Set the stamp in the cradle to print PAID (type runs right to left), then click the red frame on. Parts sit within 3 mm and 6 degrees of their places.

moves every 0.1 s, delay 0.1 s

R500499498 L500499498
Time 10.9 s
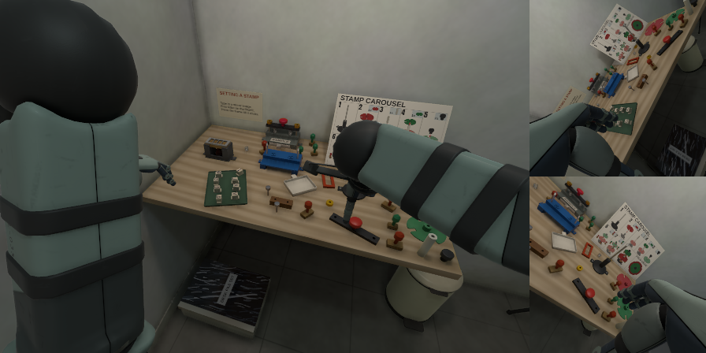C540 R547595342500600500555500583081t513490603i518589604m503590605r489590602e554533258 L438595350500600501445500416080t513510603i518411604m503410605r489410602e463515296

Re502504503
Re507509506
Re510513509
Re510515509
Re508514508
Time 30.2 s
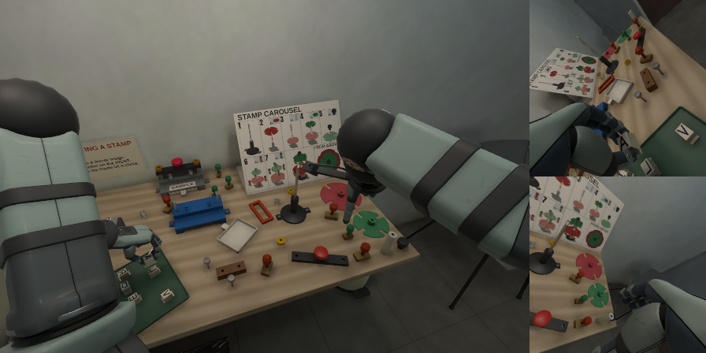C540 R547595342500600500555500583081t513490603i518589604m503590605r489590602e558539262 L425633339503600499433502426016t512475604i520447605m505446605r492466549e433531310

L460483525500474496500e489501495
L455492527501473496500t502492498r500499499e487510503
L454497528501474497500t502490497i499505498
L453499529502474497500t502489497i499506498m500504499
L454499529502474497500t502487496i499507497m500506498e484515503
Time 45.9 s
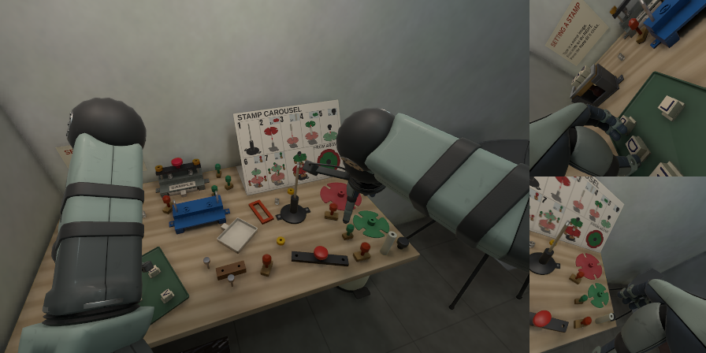C540 R547595342500600500555500583081t513490603i518589604m503590605r489590602e558539262 L408656331500600500561500421028t513481605i520441606m505440605r491466555e446547325

L500506499t500495500i500505500m500504500
L500501500t500496500m500504501
Lt501492498i499505498m500502499
Lt503476491i498512496m500509496r500500498
Lt505464482i497518492m499515492
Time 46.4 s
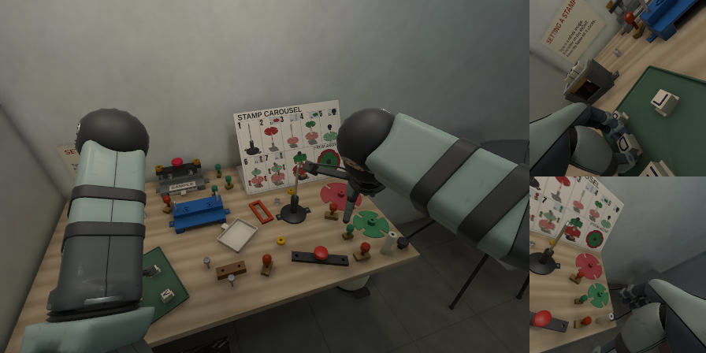C540 R547595342500600500555500583081t513490603i518589604m503590605r489590602e558539262 L408659332500600500561500421018t512476605i520446605m505445605r491466555e445548326

L500498499t504469485i498517493m499514493r500500497
L500492498i498519493m499515494
L500484498t504471487i498518493m500514494r500500498
L500473499501500500500t503474489i497517494m500513495r500500498
L499463499501501500500t505484494i496514495m501504498r500500498
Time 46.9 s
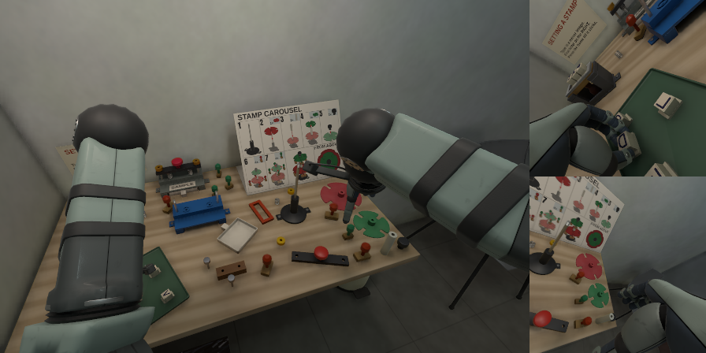C540 R547595342500600500555500583081t513490603i518589604m503590605r489590602e559539262 L408655332500600500561500421011t511471603i522446606m504450603r491466552e447543323

L496455502502503499500t504492498i497510497m501500500r500500498
L491451506503505499500t504496499i497508498m501497501r500499498
L484456513504507499500t502498500i498507498m501496501r500499498
L476465519504507498500t502499500
L468476526504507498500t502498499i498509497m501497501r500499500
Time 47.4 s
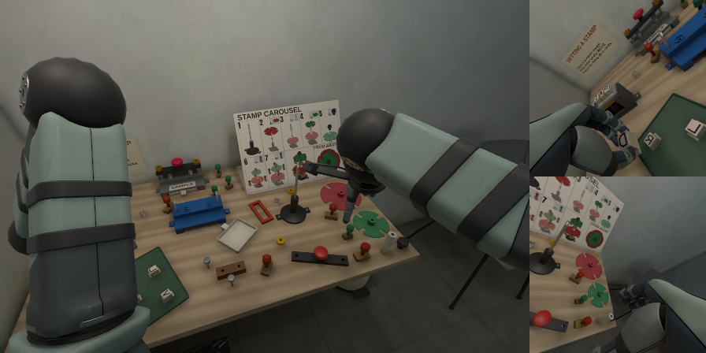C540 R547595342500600500555500583081t513490603i518589604m503590605r489590602e558539262 L403632336501600505554503416014t512474604i521445606m505448604r491465548e446526310

L462485531505508498500t502494498i498510497m501499500r500499500
L459493535505508498500t502490497i498510497m500501500r500499499
L458498535504507498500t503485495i497512496m500503499
L458500535504507498500t504482494i497514495m500505499e465528509
L460502533505507498500m500504499e466533510
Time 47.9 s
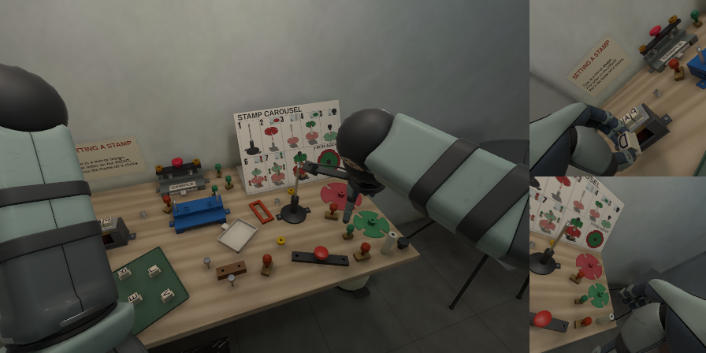C540 R547595342500600500555500583081t513490603i518589604m503590605r489590602e559539262 L385627352506599510544507410014t512474604i521446605m505448604r491464548e432530309

L466506527505507499500t504482494e466533505
L474508521504507499500t504483494e468530500
L483511513503505499500
L492511506503503499500t503488497i498510497m501500500
L498508501t503490497
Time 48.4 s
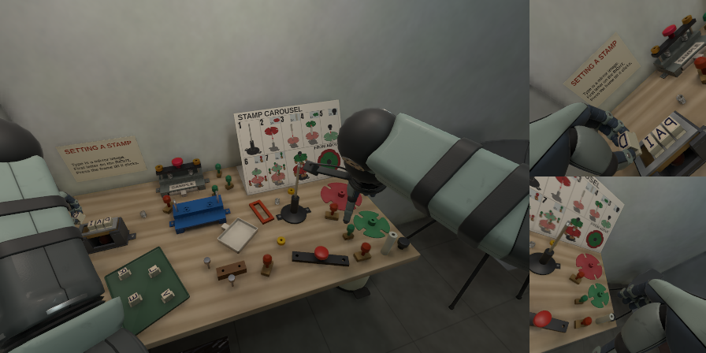C540 R547595342500600500555500583081t513490603i518589604m503590605r489590602e559539262 L369632365511598515533511406013t512473604i520446605m505449604r491464547e415547310

Lt503491497i498509497m500499500
Lt503492498
Lt503493498i498510497m500499500
L500499499500499500500t503490497i498512496m500501500
L500500498501494499500t503488496
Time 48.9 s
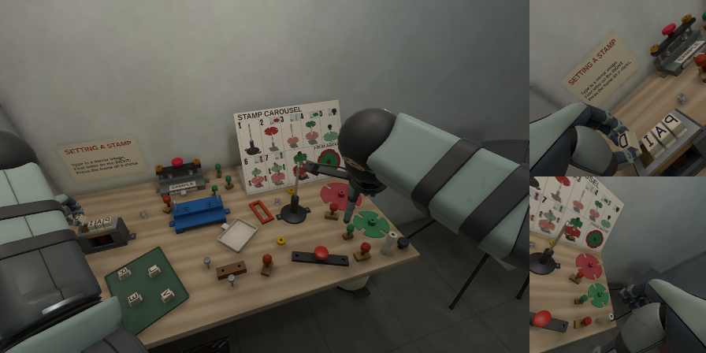C540 R547595342500600500555500583081t513490603i518589604m503590605r489590602e559539262 L369633366511598517532512406014t512474604i520446606m505448604r491464547e414547310

L500500497501488499500t503487496i498513496m500502500
L501500496501484499500
L501501496501484499500
L500503498501490499500
L500506499t503489497m501500500
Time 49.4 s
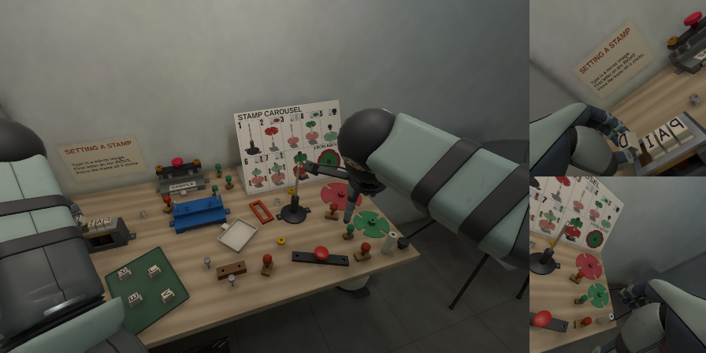C540 R547595342500600500555500583081t513490603i518589604m503590605r489590602e559539262 L369634365509597521552513416014t512474604i521446606m505449604r491464547e419544312

L500510499i497512496
L501511499t502490497
L502509499t502491497i498511496m500499500
L501506498t502491498i498511497
L500503497t503491498
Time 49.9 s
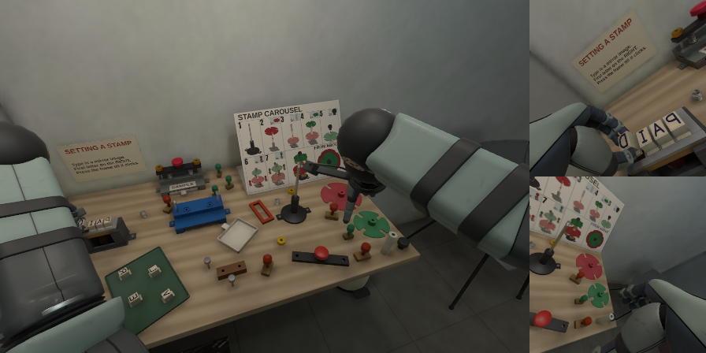C540 R547595342500600500555500583081t513490603i518589604m503590605r489590602e559539262 L369639366509597521553513416014t512474604i521446606m505448604r491464547e417547312

L500501496500500501500t503489497i498511496
L500501497496500503500
L502501499492500506500t503491498i498510497
L503502501489500508500i497511497
L503502501489500508500i497512496
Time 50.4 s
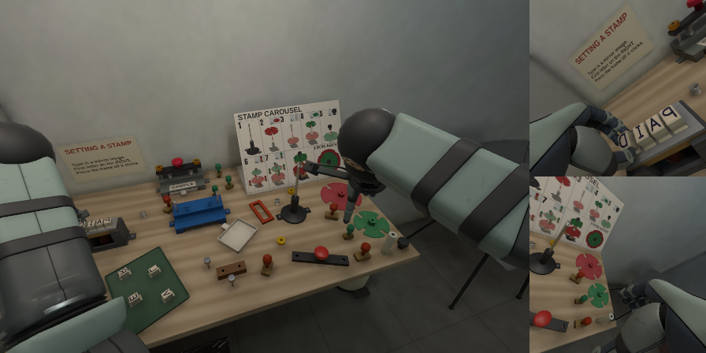C540 R547595342500600500555500583081t513490603i518589604m503590605r489590602e559539262 L369641365504599514553510416014t513474604i521445606m505448604r491464547e422546315

L501502501
L501501500498500501500t502493498i498510497
hold
Lt502492498
Lt503490497i498512496
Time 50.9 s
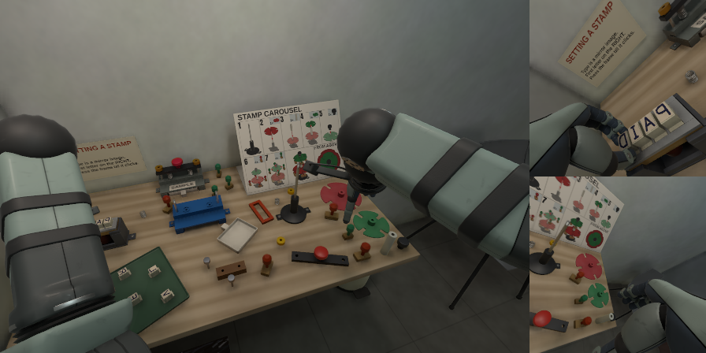C540 R547595342500600500555500583081t513490603i518589604m503590605r489590602e559539262 L369642366498600506552506415014t512474604i520446606m505448604r491464547e424546317

Lt503489497m500501500
Lt502492498i498509497
Lt501497499i499503499m501500500
L500499499t500501500i500499500m500499500
hold
Lt500501500i500499500m500498500
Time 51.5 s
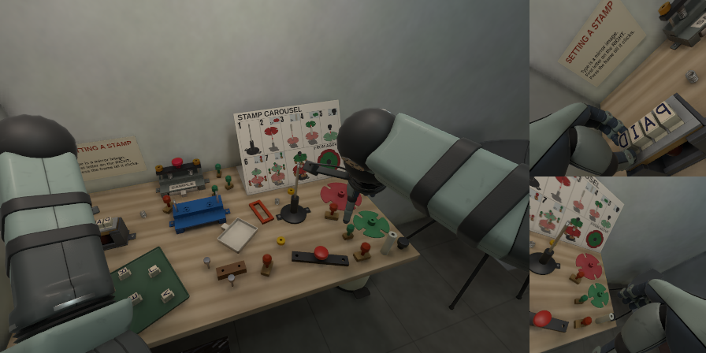C540 R547595342500600500555500583081t513490603i518589604m503590605r489590602e559539262 L369642366498600506552506415017t512475604i520444606m505448604r491464547e424546317

Lt500501500i500499500m500498500
L501497499t500503500i500497500m500495500
L501491499t500507500i500493499m500491500r500501502
L502484499i500495499m500491501r500501504
L506476500m500495501r500501504
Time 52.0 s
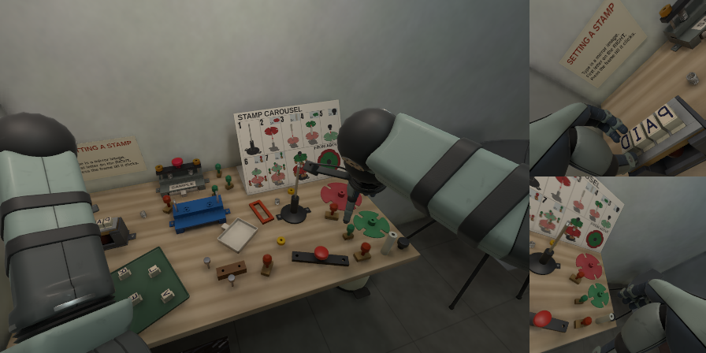C540 R547595342500600500555500583081t513490603i518589604m503590605r489590602e559539262 L370639366499600506552506415029t512481604i520439605m505439604r491465549e425545316

L514471502500502501500m500499501r500501505
L528472506500505501500t500504500i500497500m500497500r500501504
L541479510499508500500t501508500i500494500m500494500r500501504
L550487514499512500500t501510500i500491500m500491500
L554493515499515501500t500511500i500490500m500490500
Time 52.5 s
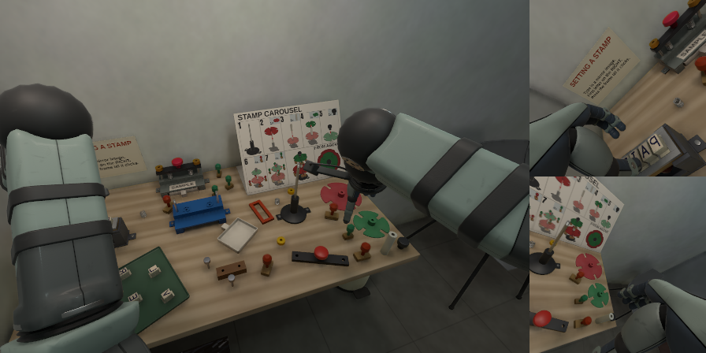C540 R547595342500600500556500583081t513490603i518589604m503590605r489590602e559539262 L386627371498600505542505410043t513489604i520433605m505432605r491467555e438535316

L556497515499518501500
L556498514499519501500t500504500
L557499514499520501500
L557499515499520501500
L557499515499520501500
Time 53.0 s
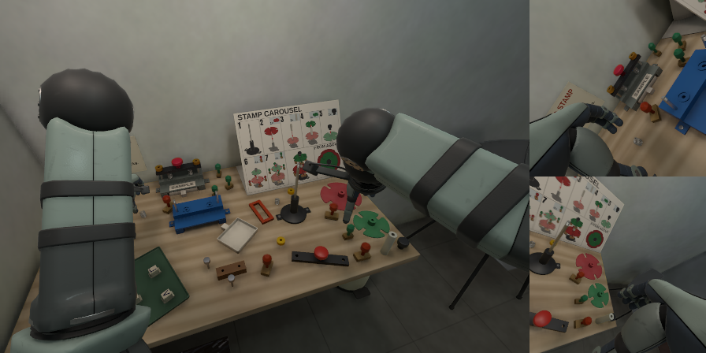C540 R547595342500600500555500583081t513490603i518589604m503590605r489590602e559539262 L415627379497600504509504401057t513496604i520426605m505426605r491467556e451533317

L557499515499520502500
L557499514500520502500
L557499514500520501500
L556498515500520501500
L555498515500519501500
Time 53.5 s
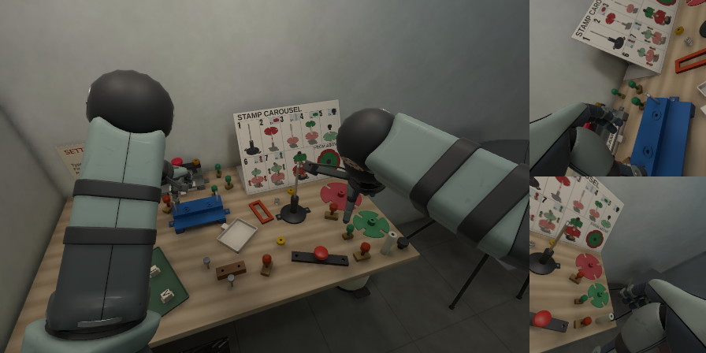C540 R547595342500600500556500583081t513490603i518589604m503590605r489590602e558539262 L444627387495600504473503404057t513496604i520426605m505426605r491467556e462534318

L557499515500520501500
L557499514500520502500
L557499514501520502500
L557499515501520501500
L555504515501520501500
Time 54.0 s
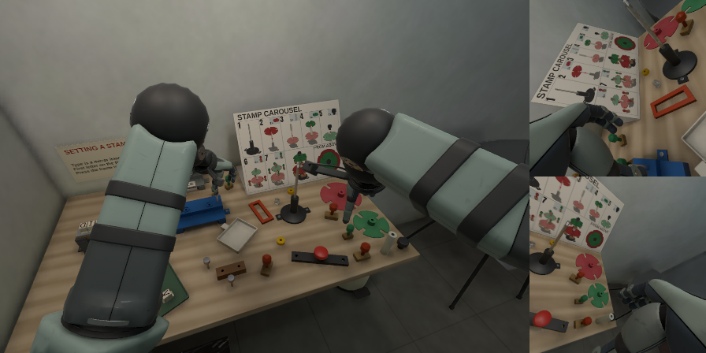C540 R546595342500600500555500583081t513490603i518589604m503590605r489590602e558539262 L474627396494600506441501419057t513496604i520426605m505426605r491467556e471539320

L552509513501519502500
L545519511501518502500
L536527508501518501500
L522533505501515500500
L510534502501512500500
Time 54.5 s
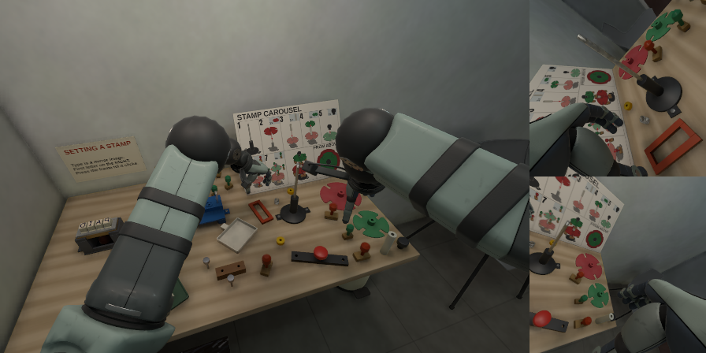C540 R546595342500600500555500583081t513490603i518589604m503590605r489590602e558539262 L495638402494599509418500442057t513496604i520426605m505426605r491467556e474555327

L504529499501508500500
L501520498500505500500
L501510498
hold
L500499498
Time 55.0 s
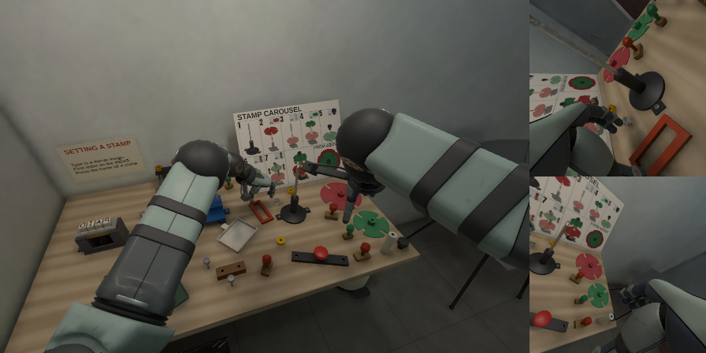C540 R546595342500600500555500583081t513490603i518589604m503590605r489590602e558539262 L497648402494599510414500450057t513496604i520426605m505426605r491467556e473564330

hold
L500500498
L500507496501500501500
L499516494
L499523494
L500526495t500496500i499503500m500502500
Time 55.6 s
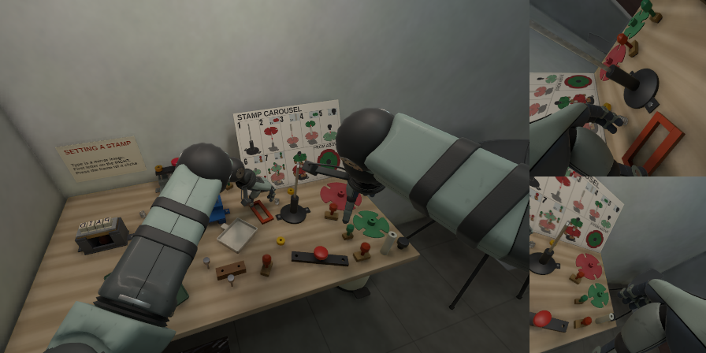C540 R546595342500600500555500583081t513490603i518589604m503590605r489590602e558539262 L496654401493599510414500450057t513496604i520426605m505426605r491467556e474567331

L499523496t500493500i499506500m500505500
L500516497i500506500m500509500
L500507498t500494500i500506500m500505500
Lt500496500i500505500m500505500
Lt500496500i500505500m500504500
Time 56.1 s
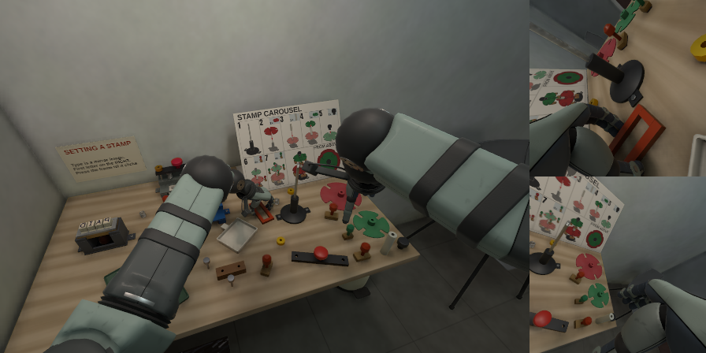C540 R546595342500600500555500583081t513490603i518589604m503590605r489590602e558539262 L496661401494599511414500450044t513489604i520432605m505432605r491467556e474572332

Lt500493499i500504500
Lt502475495i499511499m500511497r500500498
Lt504461486i498519496m500518494
Lt504459483i498522495m500521492r500500497
L499499498t504459483i498524494m499523492
L499493498t503463486i499523495m499522493r500500498
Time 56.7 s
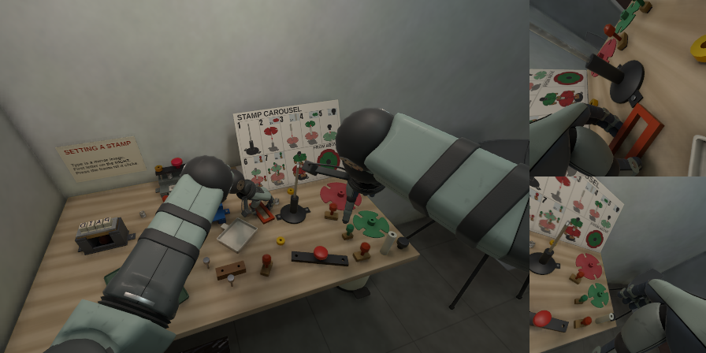C540 R546595342500600500555500583081t513490603i518589604m503590605r489590602e558539262 L496661401494599511414500450038t513485604i519433605m506433605r491467553e474572332

L500485498t502467489i499519496m499519494r500500498
L501471498t501473492i499515497m500514496r500500498
L501460498t500481496i499510499m500510498r500500498
L497451497500498500500t500486497i500508499m500508498r500500498
L492448495501496500500t500489499i500506500m500506499r500499498
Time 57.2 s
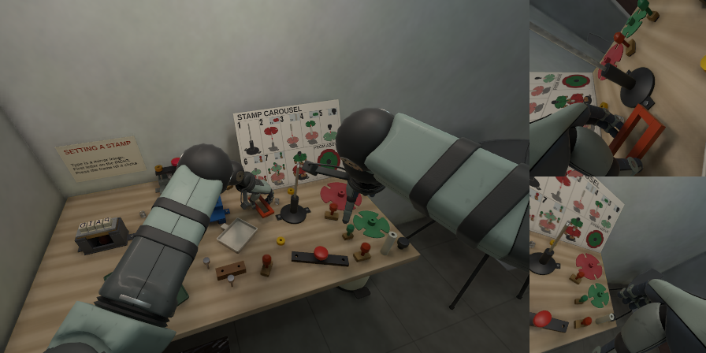C540 R546595342500600500555500583081t513490603i518589604m503590605r489590602e558539261 L496649400493599511414500449039t513486605i520434605m505434605r491466550e474560329

L484452493501494499500t500492499i500504500m500505499r500499498
L475460491501491499500t500490499e498468487
L464470488501487499500t501485497i499507499m500508498r500499499
L456479486502485499500t502477495i499511498m500511497
L449489484503483499500t502472493i499513498m500514496r500499499
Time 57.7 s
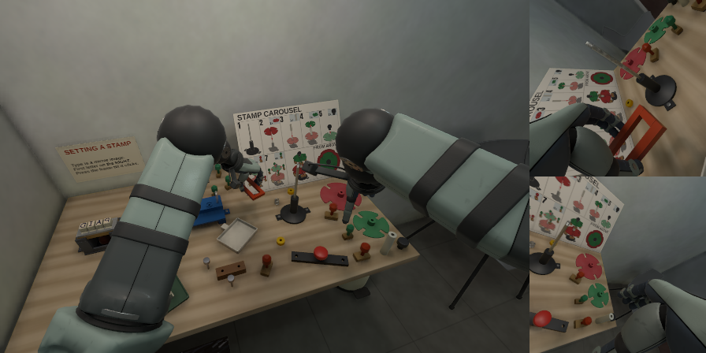C540 R546595342500600500555500583081t513490603i518589604m503590605r489590602e558539262 L486630397493599512422502438040t512487605i520434606m505434605r491465548e474545323

L446495483503482499500t502471492i499514497r500499499
L445498483502482499500t502472492m499514496
L445499483503482499500t503474493i499513498
L444499483503482499500t503476494i499512498m499513497
L445499483503482499500t502478495i499510498m500511497
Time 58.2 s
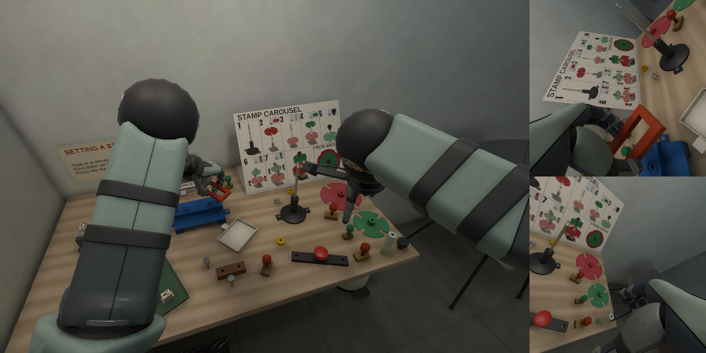C540 R546595342500600500555500583081t513490603i518589604m503590605r489590602e558539262 L455627389492599515448508415039t513486604i520435605m505434605r491464547e464535318

L445499483503482500500t501482497i499509499m500510498
L445499483503482500500t501484497i499508499m500508498
L446498483503483500500t501486497i499507499
L445499483503482501500t501486498m499507498
L445499483503482501500t501484497i499508499m499508498
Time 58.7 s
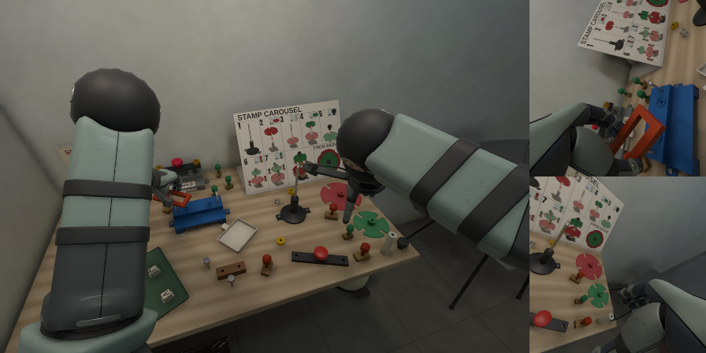C540 R547595342500600500555500583081t513490603i518589604m503590605r489590602e558539262 L425627381488598516477513404040t513487604i520434605m506434605r491464547e453533317

L446499484503482500500t502477495i499511498m499511497
L445499484503482501500t502472492i499513497m500513496
L445499483503482501500t502470492i499514497m500514496
L447500484503483501500
L450502485503483501500t502472493i499514498
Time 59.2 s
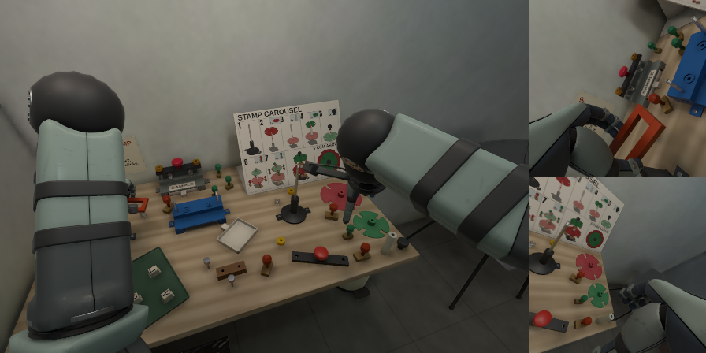C540 R547595342500600500555500583081t513490603i518589604m503590605r489590602e559539262 L397627373481597516509518402039t513487604i520435605m505435605r491464547e442534316

L457505487502485502500t502475494i499512498m500513497
L467508489502489502500t501478495i499510498m500511497
L479511493502492501500t501481496i499509499m500509498
L490512495501495501500t501484497i499508499m500508498
L497508498t501485497i500507499
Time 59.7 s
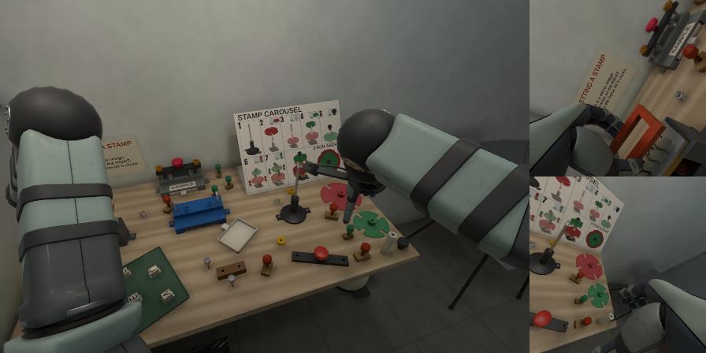C540 R547595342500600500555500583081t513490603i518589604m503590605r489590602e559539262 L379632368476596515529522407040t513487605i520434605m505435605r491464547e435539318

hold
L501499499500500500500t501482497i499509499m499509498
Lt501477495i499511498m499512497
L500499498t502473493i499513498m499513496
L500503498501501499500m500514496
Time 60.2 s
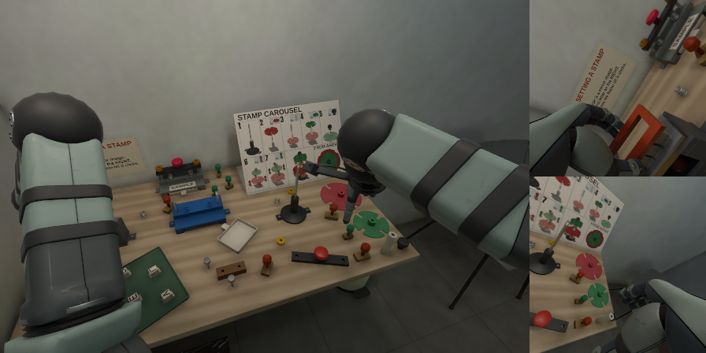C540 R547595342500600500555500583081t513490603i518589604m503590605r489590602e559539262 L378633368476596515530522407039t513487604i520435605m505435605r491464547e435540318

L501508498502502499500m500513496
L501509498t502474494
L501508498t501476494i499512498m499512497
L499504498500501500500t501478495i499511498m499511497
L498501497500501499500t501481496i499509499m500510498
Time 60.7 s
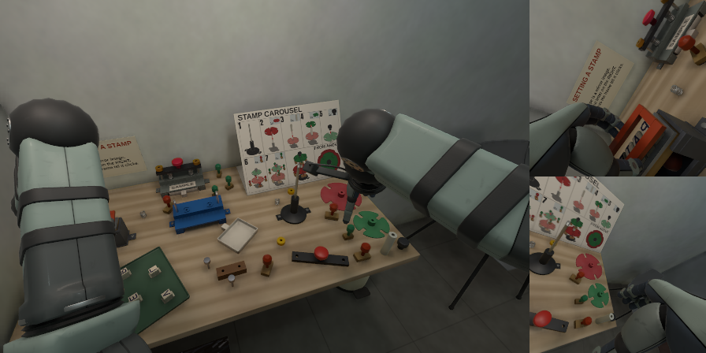C540 R547595342500600500555500583081t513490603i518589604m503590605r489590602e559539262 L378637368477596517529523407039t513487604i520435605m505435605r491464547e432543318

L497500497501501497500t501483497i499508499m500509498
L498501499502501495500t501484497m500508498
L499501500502500496500i499507499
L500501502500500497500
L500501503492500497500t501480496i499509498m500510497
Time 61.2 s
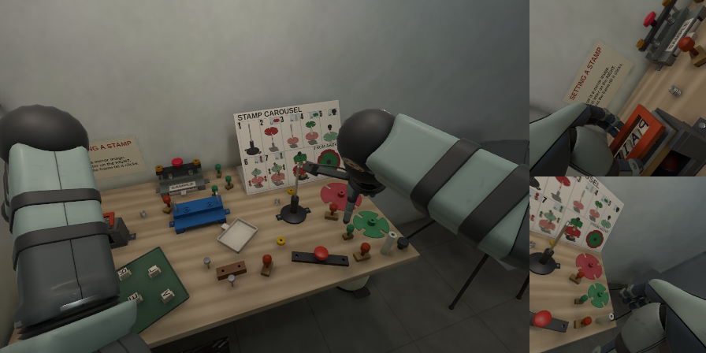C540 R547595342500600500555500583081t513490603i518589604m503590605r489590602e559539262 L377638368482597519529523407040t513487604i520434605m505434605r491464547e429544318

L499503503485500495500t502477495i499512498m500512497
L500504502486500495500t502475494m500513496
L500506500491500497500t502474494i499512498
L500506498495500499500t502475494
L500504498m499512497
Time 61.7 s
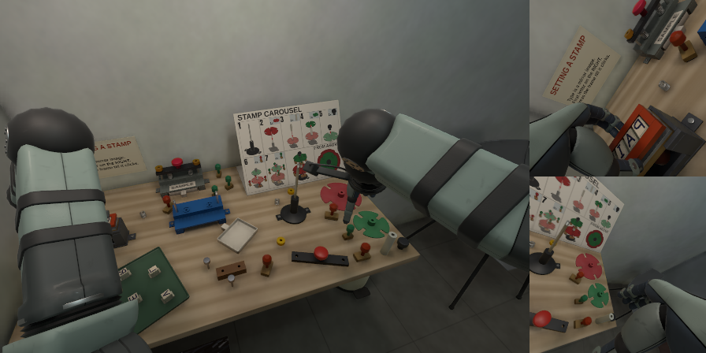C540 R547595342500600500556500583081t513490603i518589604m503590605r489590602e559539262 L377641369489599501530504405039t513487604i520435605m506435605r491464547e430545319

Lt501477495
L501501498t501478495i499511498m499511497
hold
Lt502479496i499510499
Lt501484497i500508499m500508498
L500500498t500495500i500503500m500503500
L500499498t500501500i500500499m500499500
Li500499500
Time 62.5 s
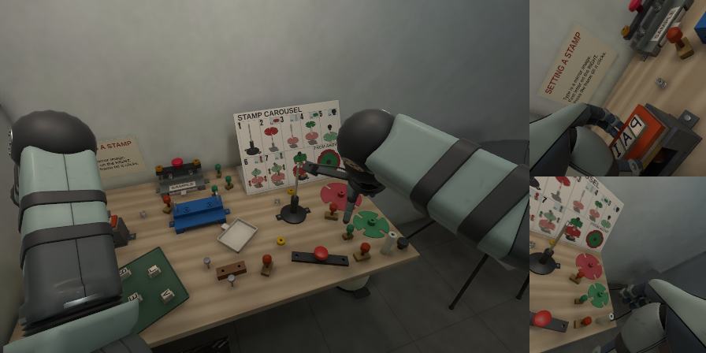C540 R547595342500600500555500583081t513490603i518589604m503590605r489590602e559539262 L377642369489599499530503404042t513488605i520434605m505434606r491464547e430546320

L500499498m500499500
Lt500501500i500499500
L500497499t500503500i500497500m500497500
L500493499501500499500t500506500i500495500m500495500r500501502
L500489499501500498500t500498500i500502500m500502500r500502509
L501490499500500497500t500494500i500505500m500505500
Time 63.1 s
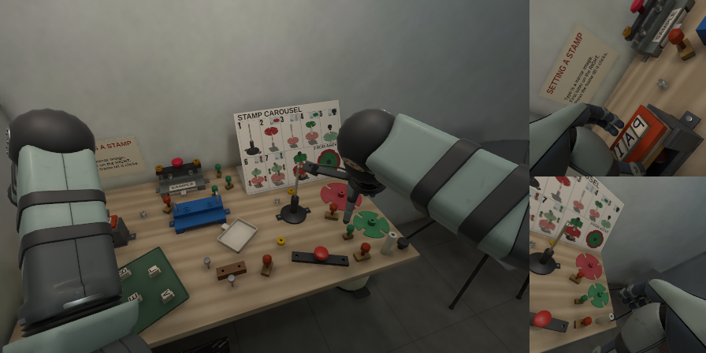C540 R547595342500600500555500583081t513490603i518589604m503590605r489590602e559539262 L377640369490600500530503405050t513492605i520429605m505430606r491465549e430545319

L500494499500499496500t500491500i500509500m500509500
L500498499500499495500t500495500i500505500m500505500r500500502
L500499499501499495500t500496500i500505500m500505500
L500500498501499496500t500496500i500503500
L500500498500499497500t501485497i499507499m500508498r500500499
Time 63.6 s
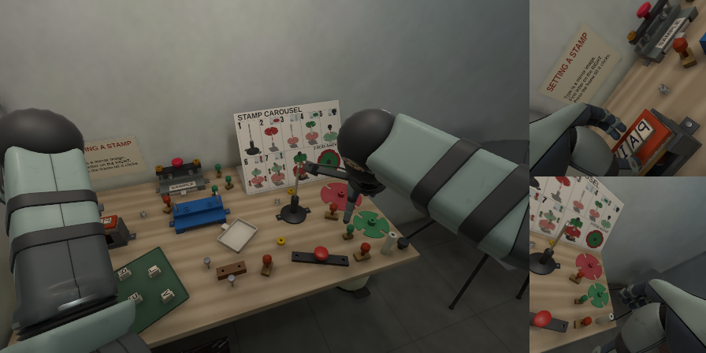C540 R547595342500600500555500583081t513490603i518589604m503590605r489590602e559539262 L377639369498600500531501405031t513483605i520439605m505439606r491466556e427545317

L500501498500500498500t499500500i500501500m500501500r501500500
L500502499t500496499i500502500m500502499r500500499
L500506499500500499500t500505501i500498501m500497501r500500501
L500509499
L501514497t500503501
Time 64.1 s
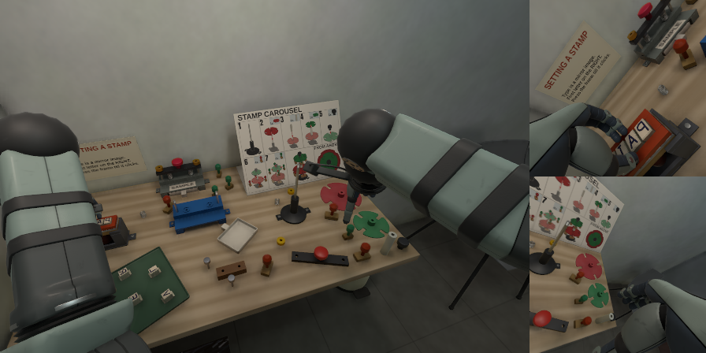C540 R547595342500600500555500583081t513490603i518589604m503590605r489590602e559539262 L377640370500600500531500405023t513478604i519443605m505442605r492466556e424546318

L500517497t500504501i501497501m501498501
L500520497i501496501m501497501
L500523497t500505501
L498502502500500500500t500505501i501495501
Lt500506502
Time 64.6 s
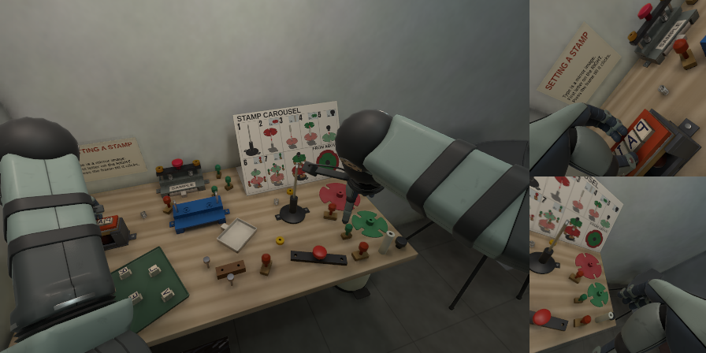C540 R546596343500600500555500583081t513490603i518589604m503590605r489590602e557540264 L376640371500600501531501405026t513480604i520442605m505441605r492466556e423547319

Lt500505501i501495500
Lt500499500i500501500m499500500
Lt500497500m500501500
Lt500497500
Lt500503500i500497500m500497500
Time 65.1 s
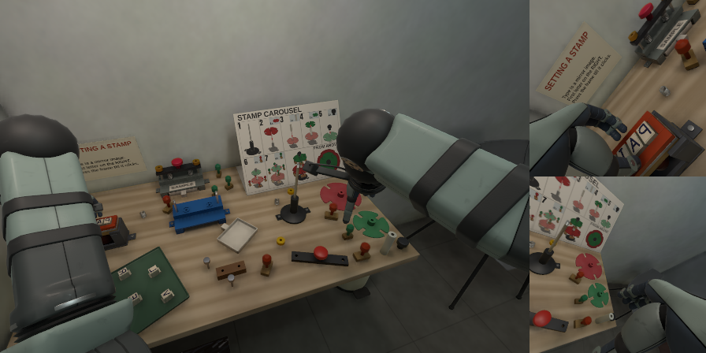C540 R547595342500600500556500583081t513490603i518589604m503590605r489590602e558539263 L377640371500600501531501405030t513482605i520439606m505440606r492466556e424547318

L500502497t500508500i500493500m500493500
L501501496t500513500i500490500m500490500
L501501495499499499500t500514500
L501501494t500514499
L501499495t500503500
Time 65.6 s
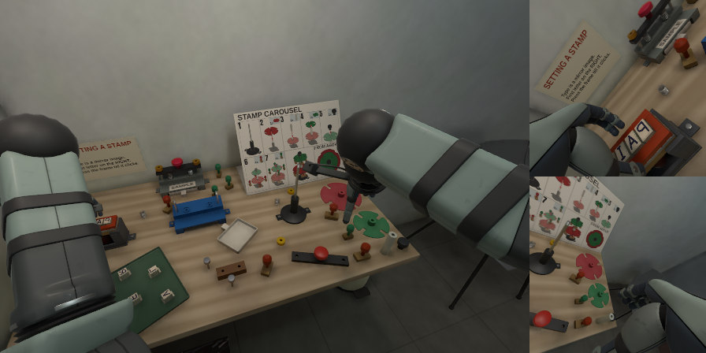C540 R547595342500600500555500583081t513490603i518589604m503590605r489590602e559539262 L377640369501600500532500405053t513495604i520430606m506430606r492466556e425546317

L502499496t500498500
L501500498t500496500
L500503499t500497500
L500507499
L500507498t500497500i500502499m500504499
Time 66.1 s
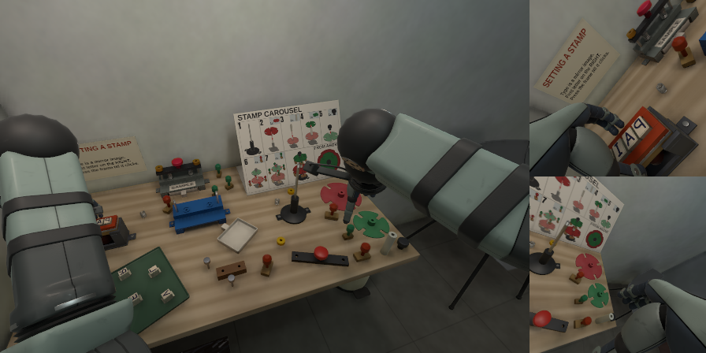C540 R547595342500600500555500583081t513490603i518589604m503590605r489590602e559539262 L377642369500600500532500405051t513493604i520429606m506430606r492466556e424547317

L500505498t500495500i500504499m500505499
Lt500495500i500504500m500505500
Lt500495500i500505500m499500500
L501499498t500497500i499502500m500501500r500500499
Lt501482497i499509499m500509498r500500498
Lt503466490i498517497m500518495r500500497
L501497498t504459483i498523494m499522492
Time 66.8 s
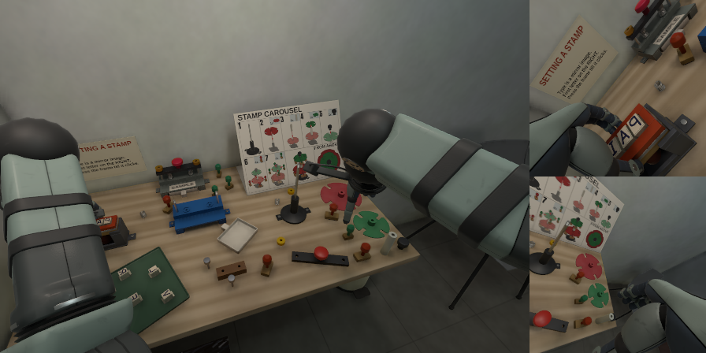C540 R547595342500600500555500583081t513490603i518589604m503590605r489590602e559539262 L377644369500600500532500405040t513486604i520433605m506433605r492466555e424548317

L501495499t504462485i498521495m499520493r500500498
L500494499t504465487r500500498
L500494498t503471491i499517497m499517496r500500498
Lt502478495i499513498m500513497r500500498
Lt501485497i500510499m500509498r500500498
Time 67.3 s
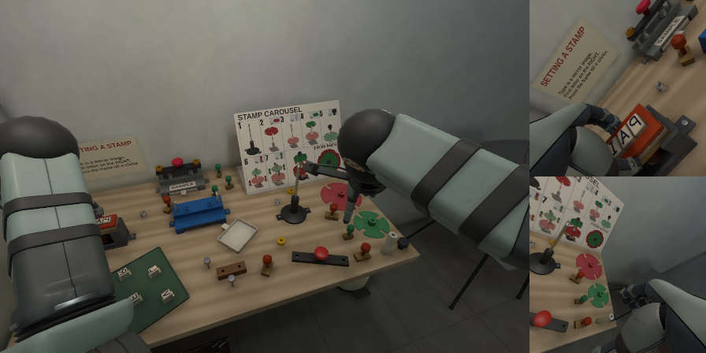C540 R547595342500600500555500583081t513490603i518589604m503590605r489590602e559539262 L377642369500600500532500405039t513485604i520434605m505434605r492466551e425547317

Lt501490498i500508499m500508498r500500498
Lt500492499i500506500m500506499r500500498
L501499498t500495499i499504499m500504499r500499498
L501502498t500492499i499506499m500506499
L501504498t500495500i500503500m500503500r500499500
L500503498t500499500i501500500m500501500r500501501
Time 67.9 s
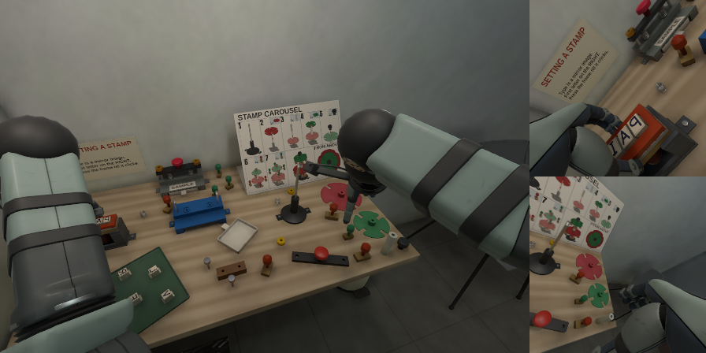C540 R547595342500600500555500583081t513490603i518589604m503590605r489590602e559539262 L377643369500600500532500405041t512487604i520434605m506433605r492465548e424548317

L501501498t500501500m500499500
Li500499500
Lt500501500i500499500m500499500
Lt500501500i500499500m500499500
L500496498t500504500i500495500m500496500
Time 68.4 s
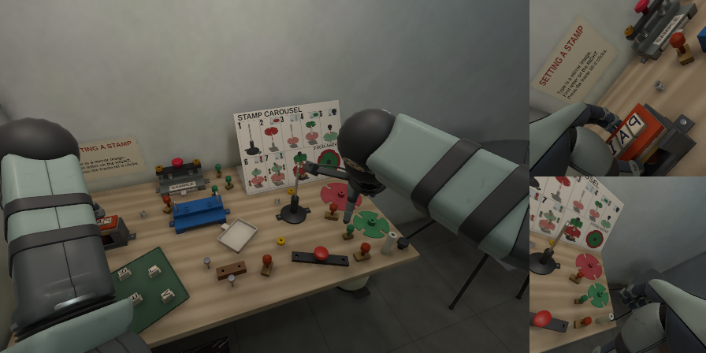C540 R547595342500600500555500583081t513490603i518589604m503590605r489590602e559539262 L377644369500600500532500405044t512489605i521432605m506431606r492466549e424548317

L500488498t500508500i500492500m500492500r500500503
L500478499t500509500i499492500m500492500r500500504
L500468499i499496500m500495500r500500505
L500462499t500503500
L501462499r500500502
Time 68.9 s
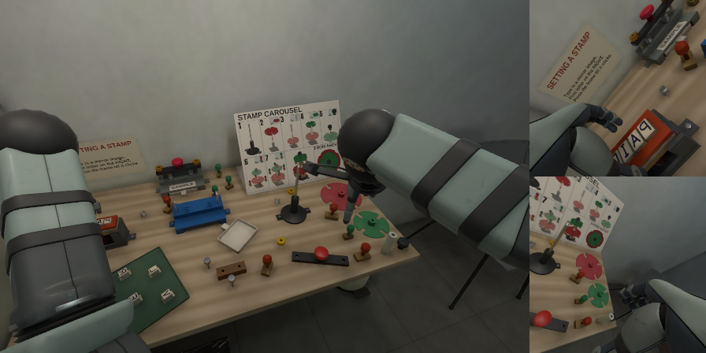C540 R547595342500600500555500583081t513490603i518589604m503590605r489590602e559539262 L377634369500600500532500405061t512497605i520423605m506423606r492466554e428541315

L500468498r500500501
L500475498r500500501
L500484499
hold
hold
